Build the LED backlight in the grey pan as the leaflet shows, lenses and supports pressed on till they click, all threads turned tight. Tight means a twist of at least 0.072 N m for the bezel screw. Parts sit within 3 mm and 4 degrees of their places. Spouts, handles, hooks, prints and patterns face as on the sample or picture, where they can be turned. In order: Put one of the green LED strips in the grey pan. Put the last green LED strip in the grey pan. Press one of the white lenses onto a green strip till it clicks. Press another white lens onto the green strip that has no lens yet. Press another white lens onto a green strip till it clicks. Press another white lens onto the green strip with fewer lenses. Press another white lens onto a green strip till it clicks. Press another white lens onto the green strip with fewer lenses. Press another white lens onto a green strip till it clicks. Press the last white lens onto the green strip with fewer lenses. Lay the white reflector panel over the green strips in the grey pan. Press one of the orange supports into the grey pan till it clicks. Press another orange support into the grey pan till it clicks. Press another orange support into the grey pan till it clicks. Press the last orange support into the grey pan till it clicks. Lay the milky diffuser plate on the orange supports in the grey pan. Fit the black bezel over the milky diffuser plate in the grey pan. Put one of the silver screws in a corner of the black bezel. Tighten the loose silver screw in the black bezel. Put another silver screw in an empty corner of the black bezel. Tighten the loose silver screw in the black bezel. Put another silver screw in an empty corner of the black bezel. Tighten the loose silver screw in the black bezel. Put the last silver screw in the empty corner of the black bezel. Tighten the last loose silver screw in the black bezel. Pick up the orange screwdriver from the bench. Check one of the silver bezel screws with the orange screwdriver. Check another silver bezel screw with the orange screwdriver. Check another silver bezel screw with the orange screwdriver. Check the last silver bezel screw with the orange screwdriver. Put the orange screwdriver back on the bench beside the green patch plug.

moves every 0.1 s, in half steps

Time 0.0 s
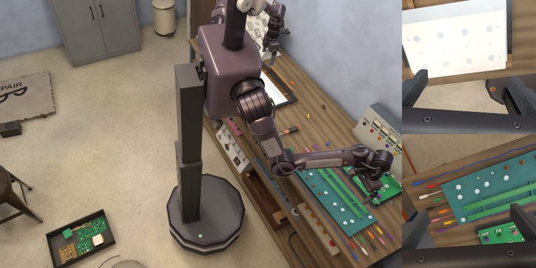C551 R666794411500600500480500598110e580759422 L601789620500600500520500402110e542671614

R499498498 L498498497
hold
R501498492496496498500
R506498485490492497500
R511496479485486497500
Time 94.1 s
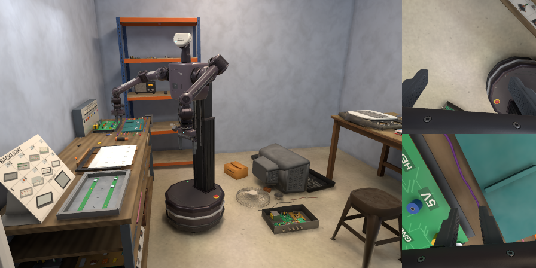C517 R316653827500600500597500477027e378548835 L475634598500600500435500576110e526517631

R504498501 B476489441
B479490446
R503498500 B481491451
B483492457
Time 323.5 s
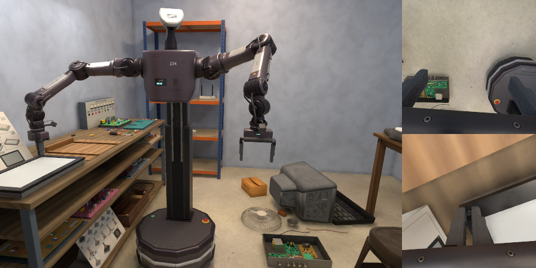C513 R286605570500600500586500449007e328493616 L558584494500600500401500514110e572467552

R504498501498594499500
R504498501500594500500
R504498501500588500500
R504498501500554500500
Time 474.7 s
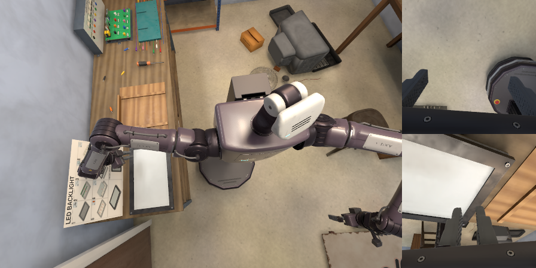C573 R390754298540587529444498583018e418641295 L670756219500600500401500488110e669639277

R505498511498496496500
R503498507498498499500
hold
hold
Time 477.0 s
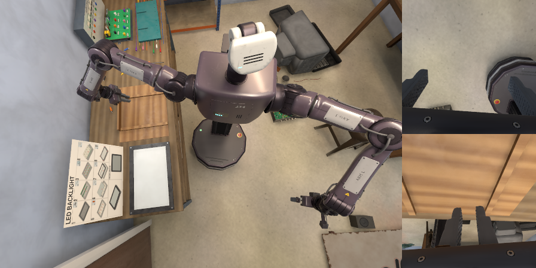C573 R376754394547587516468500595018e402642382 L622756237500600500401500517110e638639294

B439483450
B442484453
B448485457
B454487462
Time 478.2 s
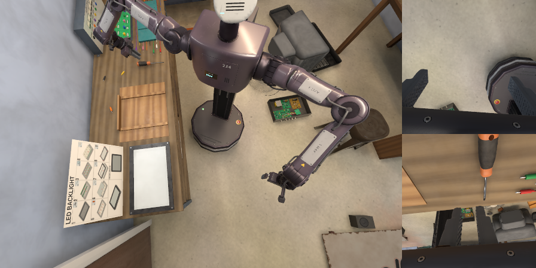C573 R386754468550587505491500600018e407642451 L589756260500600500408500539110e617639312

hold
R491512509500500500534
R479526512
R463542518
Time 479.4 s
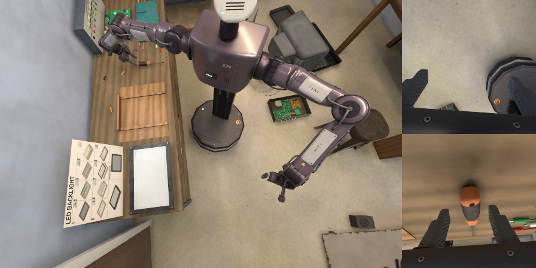C573 R371775476550587505490500599052e398668439 L589756261500600500408500539110e617639312

hold
R521510505
R539520508
R543528508
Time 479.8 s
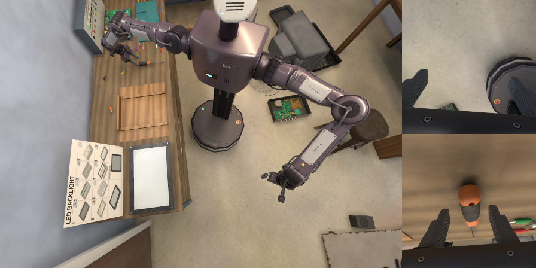C573 R374777477550587505490500599052e399665441 L589756261500600500408500539110e617639312

R539532508
R529532504
R522530503
R512518504
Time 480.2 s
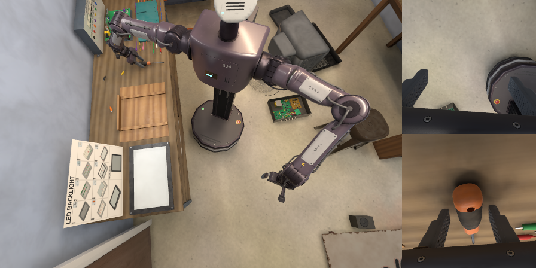C573 R381784478550587505490500599052e399667441 L589756261500600500408500539110e617639312

hold
hold
R502498501500500500460
R502498501500500500460
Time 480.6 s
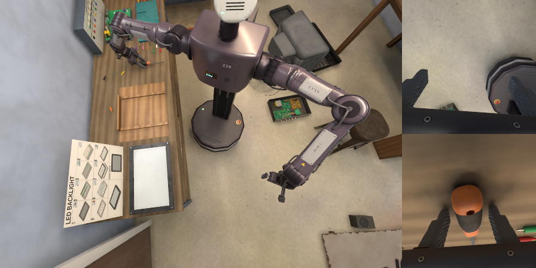C573 R381785478550587505490500599052e399667441 L589756261500600500408500539110e617639312

R502498501500500500460
hold
R502500501500500500462
hold
R502496501
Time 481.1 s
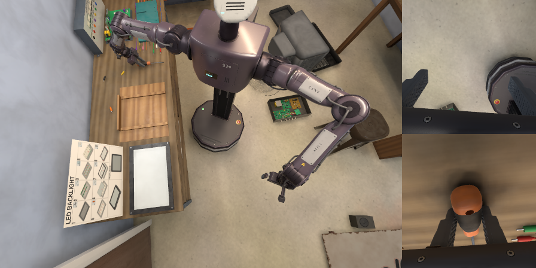C573 R381785478550587505490500599033e399667441 L589756261500600500408500539110e617639312

R500480503
R499456502
R501434496
R500422486499500502500
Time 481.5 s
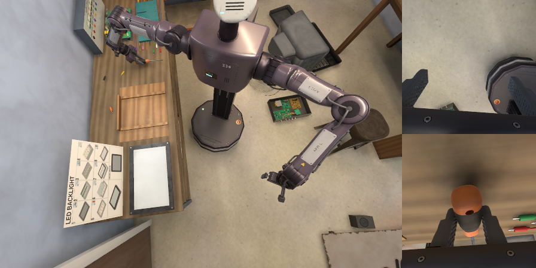C573 R381777478549587505490500599033e400660443 L589756261500600500408500539110e617639312

R487438456495498511500
R473460424492498519500
R466472407489498522500
R463472403490498525500
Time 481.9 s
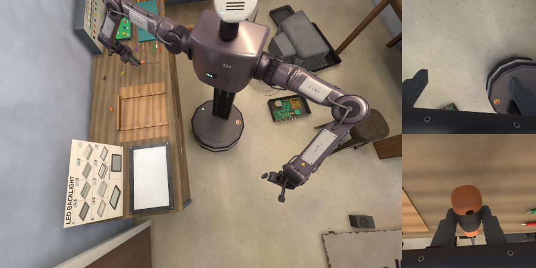C573 R375766463538593501488504599033e404645447 L589756261500600500408500539110e617639312

R465472404490498525500
R465470404490498525500
R467470405490498525500
R465468404490496525500
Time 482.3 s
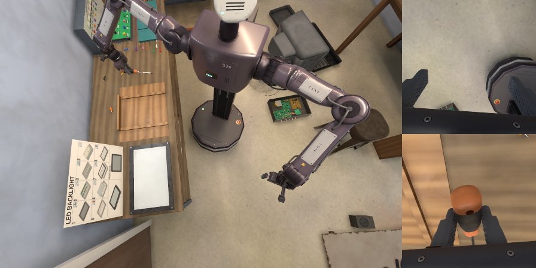C573 R367760442519598495485508599033e409637451 L589756261500600500408500539110e617639312

R465468404490496525500
R465468404490496525500e509496511
R465470404491498523500e506504512
R464470406493498524500
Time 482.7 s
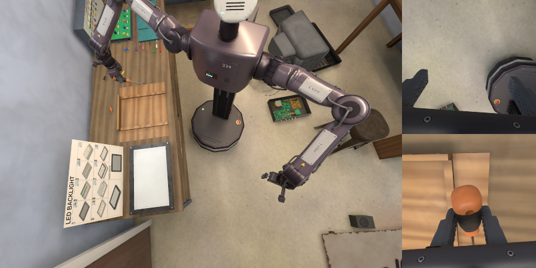C573 R359754420501599489480511597033e411635453 L589756261500600500408500539110e617639312

R464472406491496526500
R465472404491496526500
R465472404491496526500
R465472404493498527500
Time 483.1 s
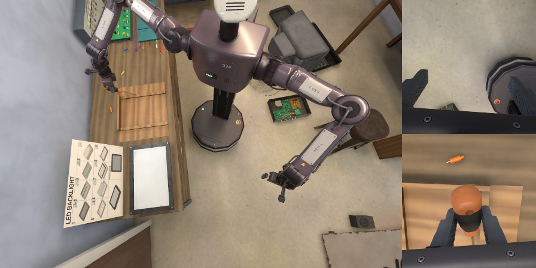C573 R351748401484597484476512596032e409638452 L589756261500600500408500539110e617639312

R465474404494498525500
R465476404494496525500
R463478403493496527500
R466478410494498525500
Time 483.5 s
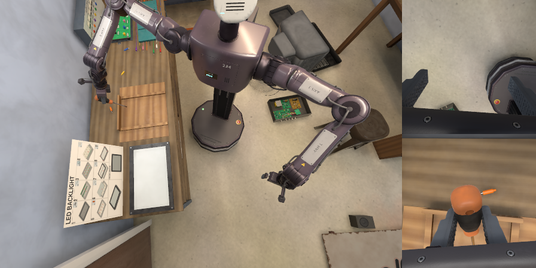C573 R341743377464591479471511595032e404645447 L589756260500600500408500539110e617639312

R475482428496498519500
R484486454495498514500
R493492478497500508500
hold
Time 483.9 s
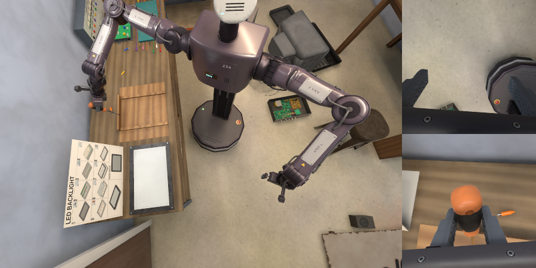C573 R337740366454586476469510595032e401650444 L589756260500600500408500539110e617639313

hold
hold
R502498501 B501501501
B506506509
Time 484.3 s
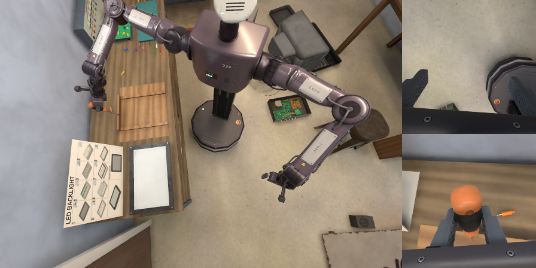C573 R337740365454586476469510595032e401651443 L589756261500600500408500538110e617639313

B514515525
B523526541
B530534554
B535540562
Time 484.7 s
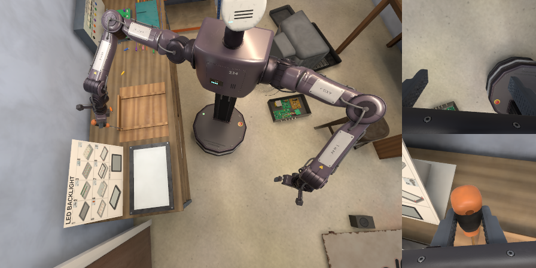C573 R348741332457586471458510590032e403651417 L611755257500600500404500528110e633639311

B536542566
B535541563
B530535556
B523527543
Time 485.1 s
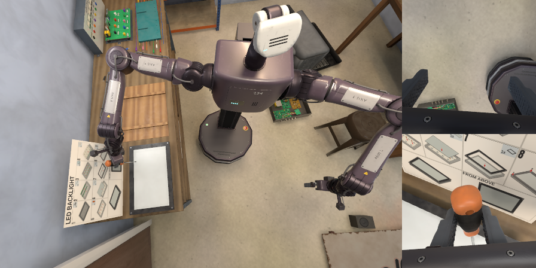C573 R378740278463586464442509581032e415651373 L650757254500600500400500509110e661639313

B515517528
B506507511
hold
hold
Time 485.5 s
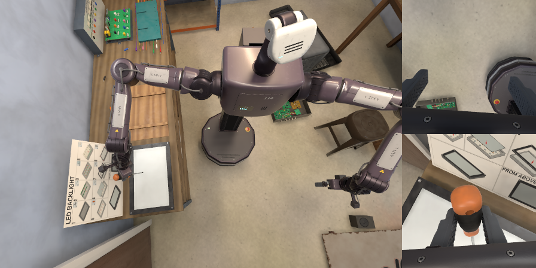C573 R387740266465586462438509578032e419650362 L660756256500600500400500504110e668639315

hold
hold
hold
hold
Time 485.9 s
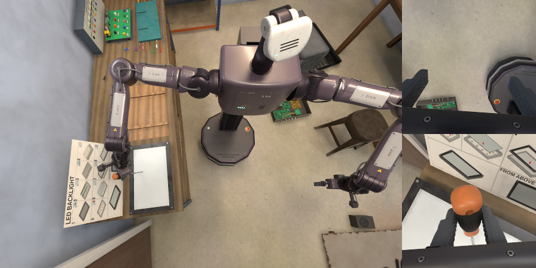C573 R386740266465586462438510578032e419651362 L659756256500600500400500504110e667639314

hold
hold
hold
R502496484498500503500
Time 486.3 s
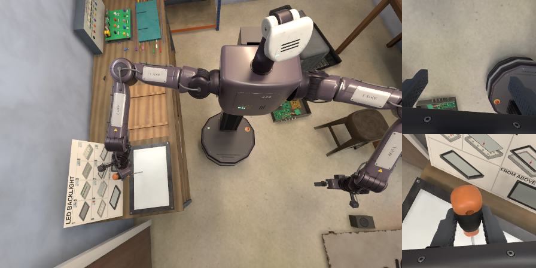C573 R386740266465586462438510578032e419651362 L659756256500600500400500504110e668639315

R502492460496500509500
R500490434491498516500
R500488417489498519500
R500486410488498521500
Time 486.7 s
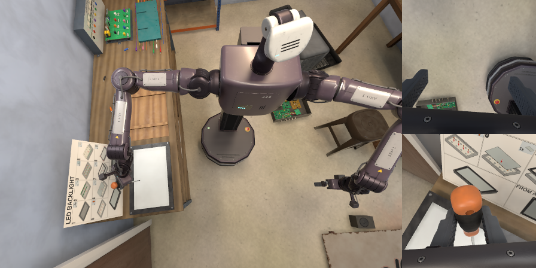C573 R386739253457579457436507577032e418660355 L659756256500600500400500504110e668639314

R500484407487498522500
R501484405485498524500
R501486405487498522500
R502486408487500522500
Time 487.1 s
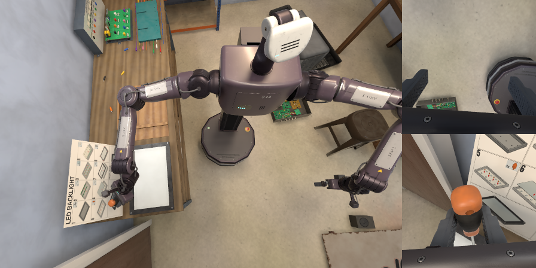C573 R386736232446567449434503575032e420674343 L659756256500600500400500504110e668639315

R503486414488500521500
R503488433490498517500
R501490457494498513500
R499492480
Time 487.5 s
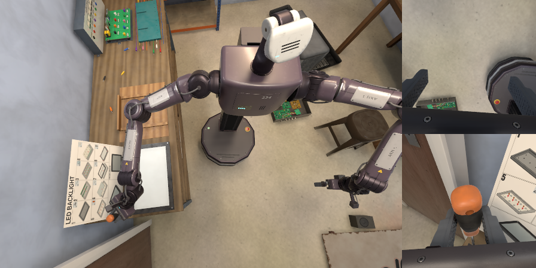C573 R386735217439557446434500575032e424682333 L659756256500600500400500504110e668639315

hold
hold
hold
R507504505
